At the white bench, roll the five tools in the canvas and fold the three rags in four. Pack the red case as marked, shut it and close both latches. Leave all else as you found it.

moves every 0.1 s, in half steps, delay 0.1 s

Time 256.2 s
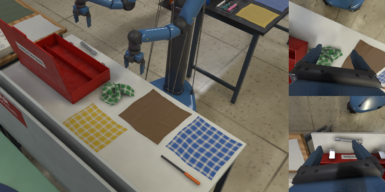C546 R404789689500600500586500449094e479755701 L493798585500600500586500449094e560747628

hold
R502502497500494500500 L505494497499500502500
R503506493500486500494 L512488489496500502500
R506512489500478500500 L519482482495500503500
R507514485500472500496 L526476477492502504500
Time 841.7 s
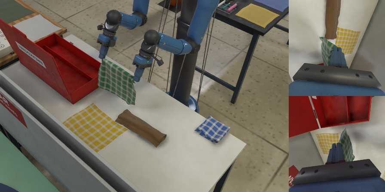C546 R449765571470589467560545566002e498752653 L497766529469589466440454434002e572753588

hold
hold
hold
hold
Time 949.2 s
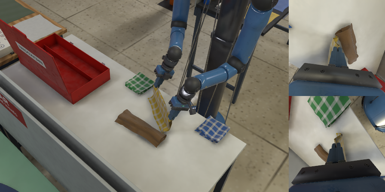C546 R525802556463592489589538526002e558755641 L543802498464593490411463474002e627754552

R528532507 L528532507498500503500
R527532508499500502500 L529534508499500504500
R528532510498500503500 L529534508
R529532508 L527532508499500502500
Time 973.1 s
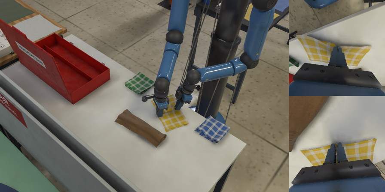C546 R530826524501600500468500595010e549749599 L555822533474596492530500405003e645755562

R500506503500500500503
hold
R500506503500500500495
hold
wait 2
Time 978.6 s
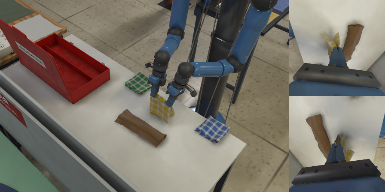C546 R520794530486597480565525572004e552754616 L540793513474596490435475428002e625754553

hold
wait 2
L500500500
R500500500497500500500 L498500499496500502500
R498502499492500507500 L498502499492500507500
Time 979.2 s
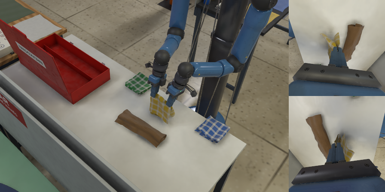C546 R520794530486597480565525572004e552754616 L540793513474596490435475428002e625754553

R497502498487500513500 L498502499488500511500
R497502498483500515500 L497502498483500515500
R497502498479500517500 L497502498481500518500
R497502498479500519500 L497502498479500519500
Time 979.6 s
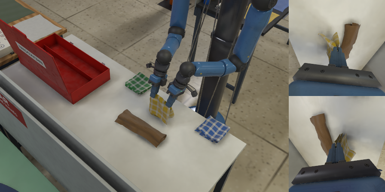C546 R519794529479593471563536569004e554754621 L539793512467593482437464431002e629755556

R497502495479500519500 L497504495478500518500
R497502495481500518500 L495504493478500518500
R495502496482500516500 L495502496481500518500
R497502498484500513500 L497500498486500514500
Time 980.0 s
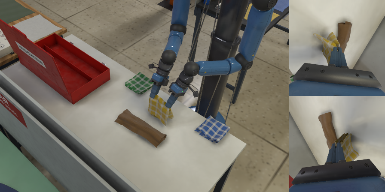C546 R519795528466584458556554563004e557755630 L538794511455583468443445438002e638755560

R498502499490500510500 L498500499491500508500
hold
hold
hold
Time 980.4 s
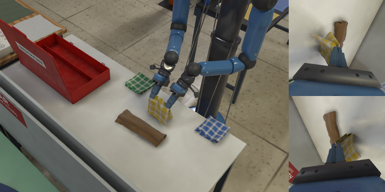C546 R518795528460578451552563558004e557755635 L538794511449577462447437443002e642755561

hold
hold
L500498500
hold
hold
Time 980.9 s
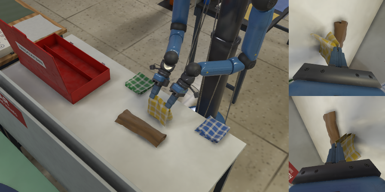C546 R518795528460578451552563558004e557755634 L538794511449577462447437443002e642755561

hold
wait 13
R497506498 L497506498
R494512495 L497514495
R498516499 L501518498
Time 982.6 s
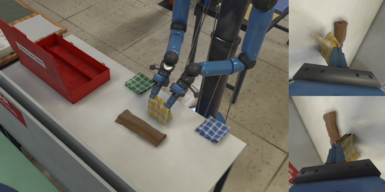C546 R518796528460578451552563558004e557755634 L537795510449577462447437443002e642755561

R506514505 L506516505
R513510516 L513512516
R520508523 L520508523
R523506526 L523504526
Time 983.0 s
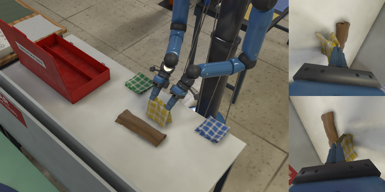C546 R519799529460578452552563558004e558755636 L539799511450577462447437443002e643755562

R523506526 L523504526
R523506523 L521508525
R521508522 L520508523
R521510522 L521510522
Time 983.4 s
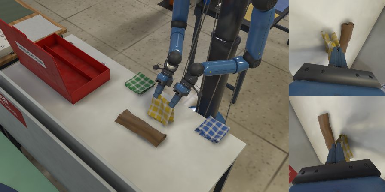C546 R524801534460578451552563558004e558754642 L544800517450577462447437443002e650754563

R520512523501500498500 L521512522503500500500
R520510523 L520512523
R518510519501500498500 L519510521
R516510515 L515510517
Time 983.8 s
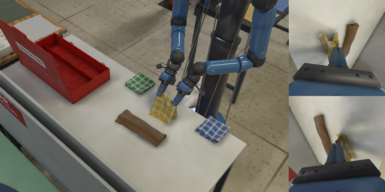C546 R528803539461578452552562558004e558754647 L548802522450578463447438442002e655753564

R511508512 L510506513501500498500
R505504507
L502502501
hold
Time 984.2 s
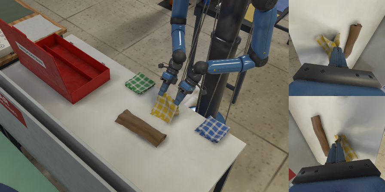C546 R531805542461579452553562559004e558753650 L551804525450578463447439441002e658752564

R500498500
hold
hold
R503492502504500495500 L503490502502500497500
R505482507508500493500 L506482505508500493500
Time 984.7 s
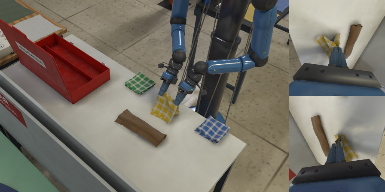C546 R531805542461579452553562559004e558753650 L551804525450579463447439441002e658752564

R508476509510500490500 L508476509510500490500
R510472510513500487500 L510470510512500489500
R511470512516500487500 L511470512514500486500
R513472513517500485500 L510472513517500485500
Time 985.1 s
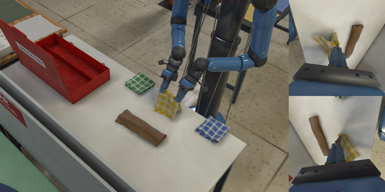C546 R533800544467585458557553563004e558754648 L553799527456584469443447437002e656753564

R514474514518500484500 L512474514518500484500
R515476517519500482500 L513476516519500482500
R512482514517500485500 L512480514515500484500
R508488509513500490500 L508486509510500490500
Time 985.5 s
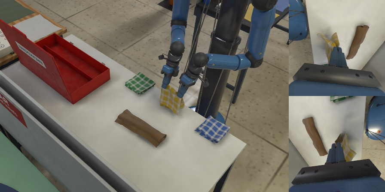C546 R536794547478593470562537569003e558754643 L555793530467592481438463431002e650754563

R505492504507500495500 L505494504507500495500
L502498501
hold
hold
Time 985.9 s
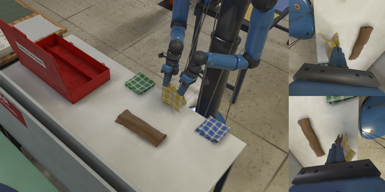C546 R537792548483595476564530571003e558755640 L557791531471595486436470429002e647754563

hold
hold
hold
hold
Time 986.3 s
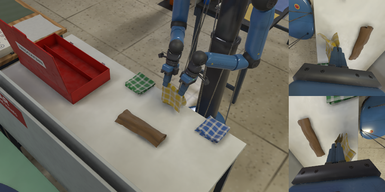C546 R537792548483595476564530571003e558755640 L557791531471595486436470429002e648754563

hold
hold
hold
hold
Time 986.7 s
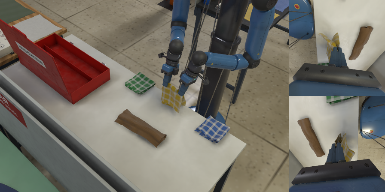C546 R537792548483595476564530571003e558755640 L557791531471595486436470429002e648754563

hold
hold
hold
hold
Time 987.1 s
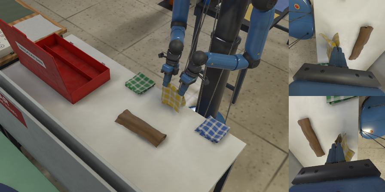C546 R537792548483595476564530571003e558755640 L557791531471595486436470429002e648754563

hold
hold
R510502510501500498500 L510500510501500498500
R520502523502500497500 L519502521
